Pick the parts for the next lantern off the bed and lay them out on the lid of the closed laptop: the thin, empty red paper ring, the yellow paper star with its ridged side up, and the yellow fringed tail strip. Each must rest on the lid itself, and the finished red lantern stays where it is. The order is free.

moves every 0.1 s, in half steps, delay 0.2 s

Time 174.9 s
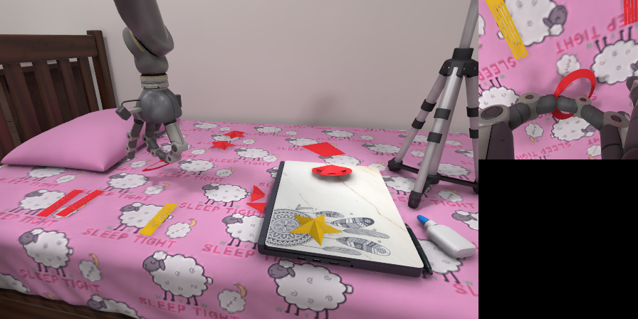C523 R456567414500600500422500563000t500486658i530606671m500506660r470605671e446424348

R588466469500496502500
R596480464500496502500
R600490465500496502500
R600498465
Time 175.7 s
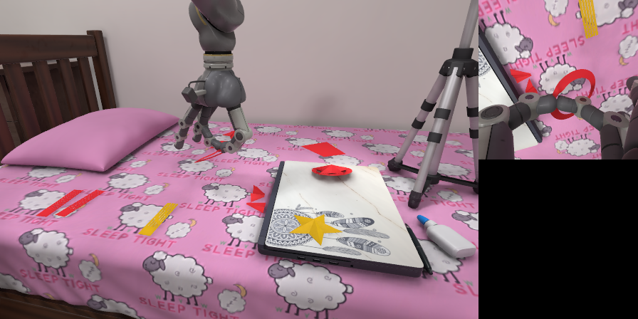C523 R495558400498600502419497559000t500486658i530606671m500506660r470605671e462426331

R602502465502496502500
R600500463
R600500463500496500500
R600500465500496500500
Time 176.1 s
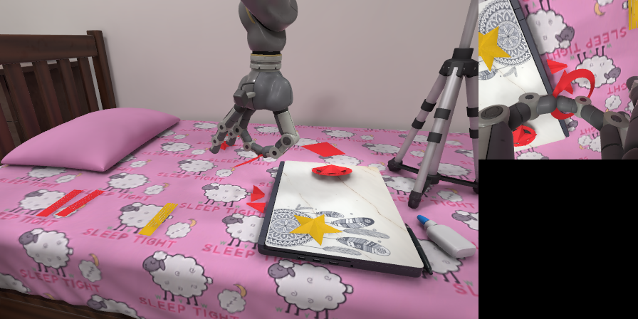C523 R517558392496600502418496556000t500486658i530606671m500506660r470605671e471434326

R600500465500496500500
R600502465502496500500
R600506465
R598514466
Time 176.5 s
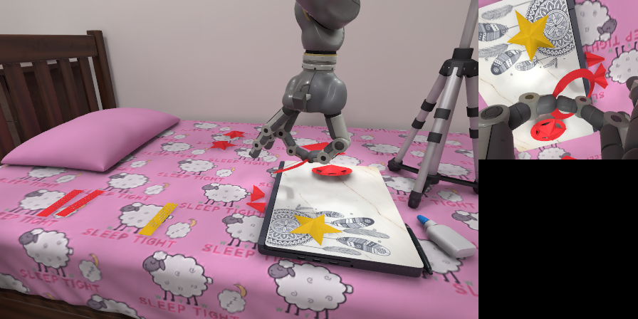C523 R542558383495600503416495553000t500486658i530606671m500506660r470605671e479445323

R586532467
R573552471
R551562478
R530564485
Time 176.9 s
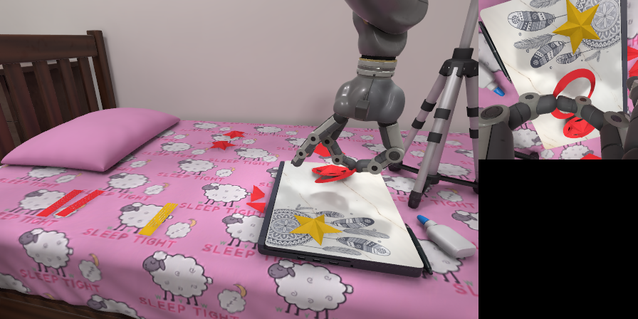C523 R560563376495600503416494553000t500486658i530606671m500506660r470605671e486464324

R519556491500498498500
R513548494
R508534497
R506522497
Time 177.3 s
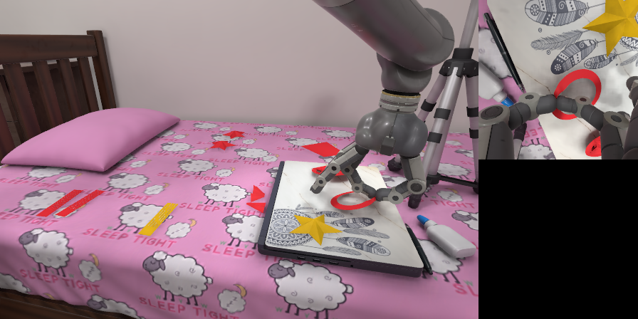C523 R566577373495600503415494552000t500486658i530606671m500506660r470605671e488477326

hold
R500504500
hold
hold
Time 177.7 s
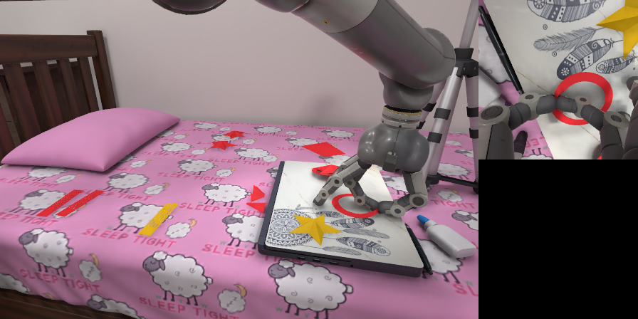C523 R567581373495600503415494552000t500486658i530606670m500506660r470605670e488480326

hold
R500500500t500498499i500503498m500502499r500502499
Rt500489501i500509494m500514500r500511493
Rt500484500i500514490m500521500r500512492
Rt500486501i500513491m500518501r500513491
Rt500491500i500509493r500510493
